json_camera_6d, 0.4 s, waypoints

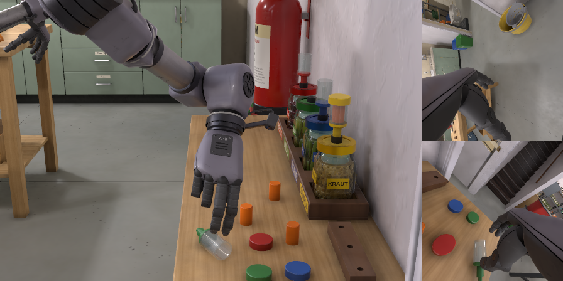R 16 125 971, -16 93 32, -1 33 -95, 55, tips 15 11 124, 24 82 125, 5 82 125, -11 40 66, -27 38 59. L -559 -258 1751, -68 69 27, -46 -10 -88, 96, tips 15 12 123, 26 -105 124, 5 -106 125, -16 -106 122, -40 -102 103. Base. Camera 507, 0 -95 -33
{"right": {"position": [0.016, 0.125, 0.971], "rotation": [0.987, 0.154, 0.042, -0.010, 0.327, -0.945], "gripper": 0.055, "thumb": [0.015, 0.011, 0.124], "index": [0.024, 0.082, 0.125], "middle": [0.005, 0.082, 0.125], "ring": [-0.011, 0.040, 0.066], "little": [-0.027, 0.038, 0.059]}, "left": {"position": [-0.559, -0.258, 1.751], "rotation": [0.578, 0.720, -0.383, -0.455, -0.105, -0.884], "gripper": 0.096, "thumb": [0.015, 0.012, 0.123], "index": [0.026, -0.105, 0.124], "middle": [0.005, -0.106, 0.125], "ring": [-0.016, -0.106, 0.122], "little": [-0.040, -0.102, 0.103]}, "base": [0.000, 0.000, 0.000]}

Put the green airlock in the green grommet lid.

{"right": {"position": [0.020, 0.137, 0.967], "rotation": [0.700, 0.559, -0.445, -0.657, 0.259, -0.708], "gripper": 0.052, "thumb": [0.015, 0.013, 0.124], "index": [0.024, 0.080, 0.125], "middle": [0.005, 0.080, 0.125], "ring": [-0.012, 0.041, 0.065], "little": [-0.027, 0.038, 0.059]}, "left": {"position": [-0.559, -0.258, 1.751], "rotation": [0.578, 0.720, -0.383, -0.455, -0.105, -0.884], "gripper": 0.096, "thumb": [0.015, 0.012, 0.123], "index": [0.026, -0.105, 0.124], "middle": [0.005, -0.106, 0.125], "ring": [-0.016, -0.106, 0.122], "little": [-0.040, -0.102, 0.103]}, "base": [0.000, 0.000, 0.000]}
